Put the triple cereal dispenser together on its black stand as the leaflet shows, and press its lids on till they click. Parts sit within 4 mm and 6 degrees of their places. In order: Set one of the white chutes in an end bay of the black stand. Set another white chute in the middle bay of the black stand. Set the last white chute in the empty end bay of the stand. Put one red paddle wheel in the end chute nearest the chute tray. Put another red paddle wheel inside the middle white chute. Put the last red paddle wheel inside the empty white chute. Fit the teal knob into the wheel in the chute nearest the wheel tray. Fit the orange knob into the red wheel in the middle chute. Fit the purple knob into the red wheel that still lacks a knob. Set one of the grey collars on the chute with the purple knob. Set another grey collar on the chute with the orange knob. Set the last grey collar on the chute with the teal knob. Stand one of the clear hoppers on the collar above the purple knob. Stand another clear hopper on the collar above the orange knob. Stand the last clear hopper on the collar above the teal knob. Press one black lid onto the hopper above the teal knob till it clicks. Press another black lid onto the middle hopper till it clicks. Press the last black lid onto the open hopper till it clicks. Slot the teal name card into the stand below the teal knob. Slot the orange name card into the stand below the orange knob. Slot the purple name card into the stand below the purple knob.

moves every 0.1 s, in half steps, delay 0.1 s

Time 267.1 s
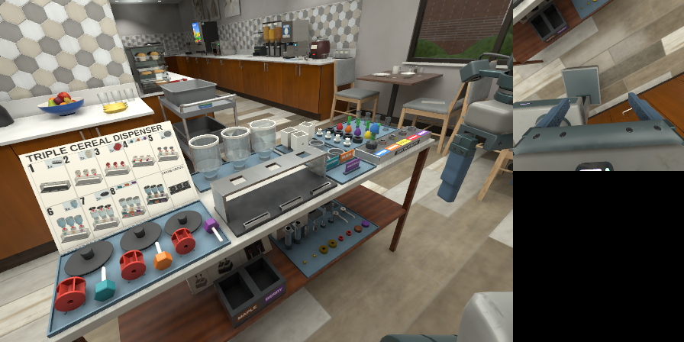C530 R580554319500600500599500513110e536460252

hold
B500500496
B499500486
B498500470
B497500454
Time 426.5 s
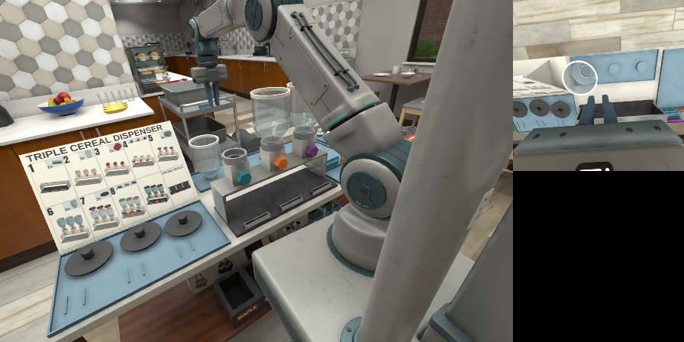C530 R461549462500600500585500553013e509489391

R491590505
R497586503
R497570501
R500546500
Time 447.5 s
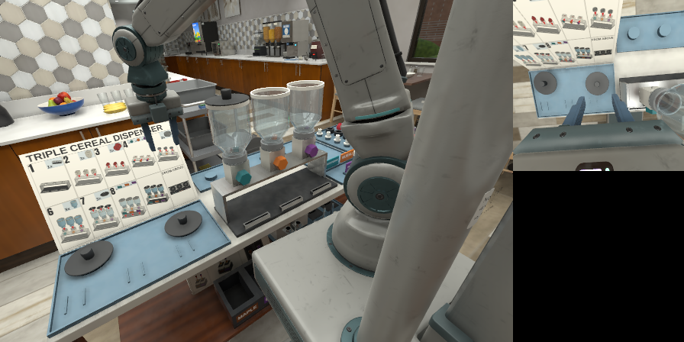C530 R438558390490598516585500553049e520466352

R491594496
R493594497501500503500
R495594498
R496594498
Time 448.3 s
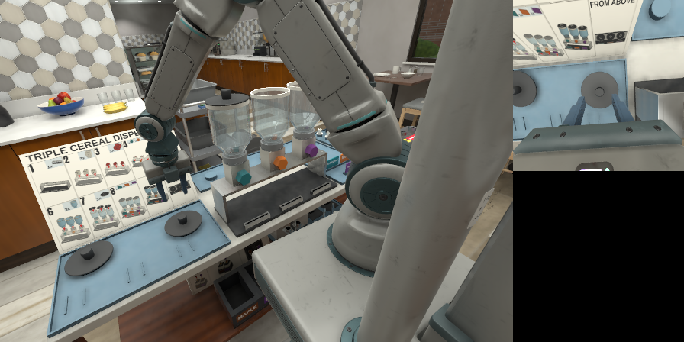C530 R435596389489598517584500554049e502476358

R500570500
R500548500502500501500
R500524500
hold
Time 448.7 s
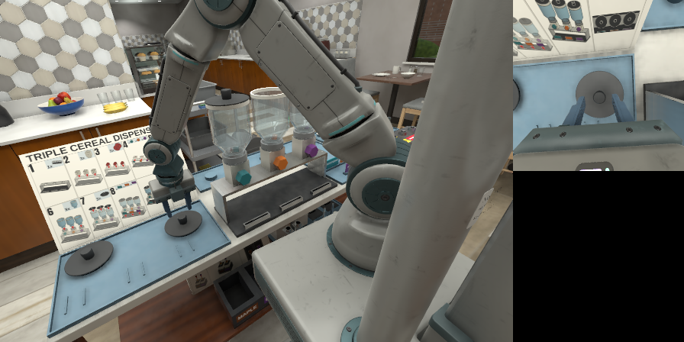C530 R435609389489598517584500554049e493483360

hold
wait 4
R503518499
R503538499
R503546499
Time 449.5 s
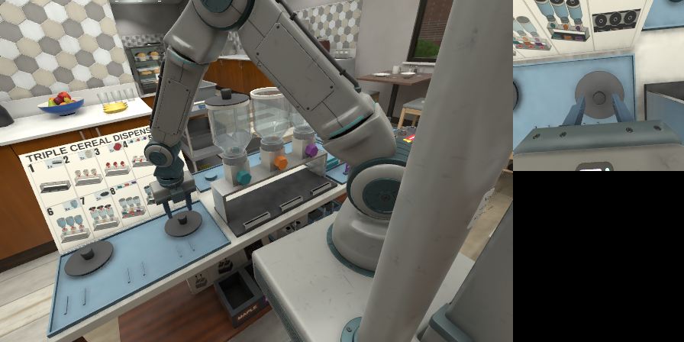C530 R435610389489598518584500554049e492484360

R500536500501502498500
R502520501
R500508500500500500500
hold
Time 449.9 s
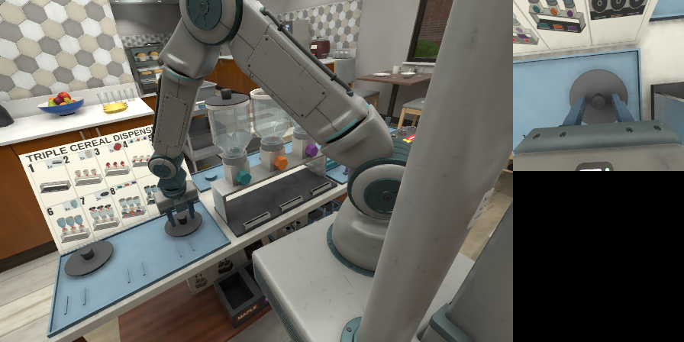C530 R435618389490598518585499553049e487488360

R500500500500500500469
hold
R500500500
hold
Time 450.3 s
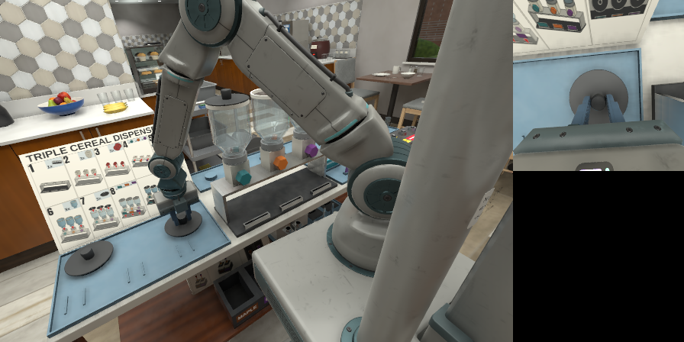C530 R435618389490598518585499553026e487488360

hold
hold
R500474500
R500446500
R500418500
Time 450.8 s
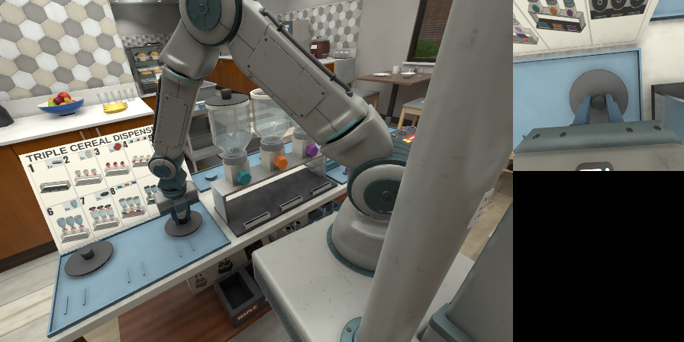C530 R435617389490598518585499553026e488488360

R502408501
R501400503
R501400503
R503400503
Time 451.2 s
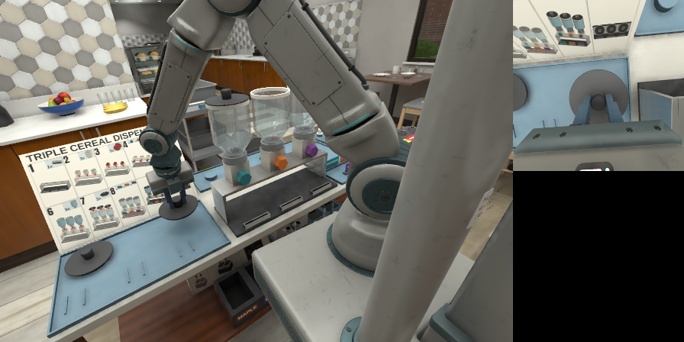C530 R435599389489598518585499553026e498478358

R503402503
R503400503
R502400505
R506402507
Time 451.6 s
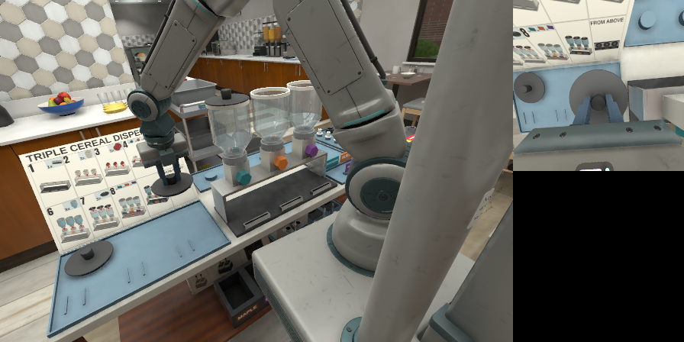C530 R436579389489598518585499553026e509471355

R508402508
R508402508
R509402510
R510402513
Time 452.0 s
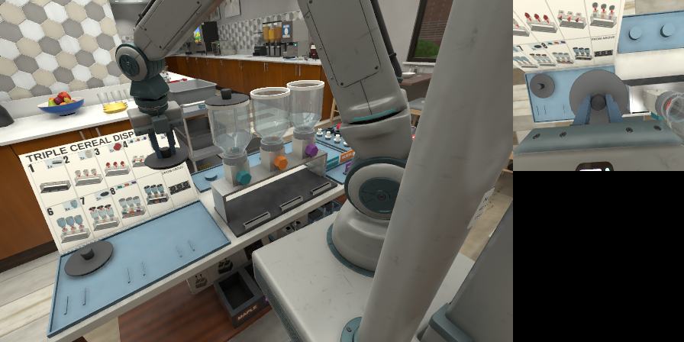C530 R437559391490598518585499553026e518467352

R513400515
R518396519
R524392526
R535394540
